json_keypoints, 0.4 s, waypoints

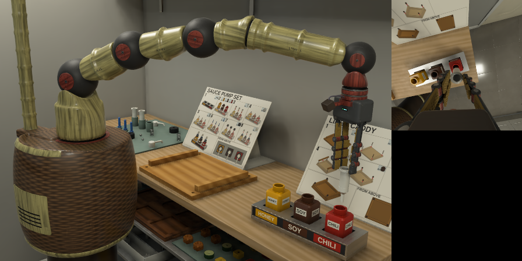R 226 -821 247, 0 1 -100, -48 -88 -1, 33. Base. Camera -926 -1148 664, 78 56 -28, 58 -82 0
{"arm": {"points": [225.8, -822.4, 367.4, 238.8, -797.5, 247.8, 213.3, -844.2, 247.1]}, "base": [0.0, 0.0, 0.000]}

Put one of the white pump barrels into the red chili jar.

{"arm": {"points": [227.3, -819.4, 330.5, 238.6, -798.0, 210.6, 215.9, -839.8, 210.5]}}
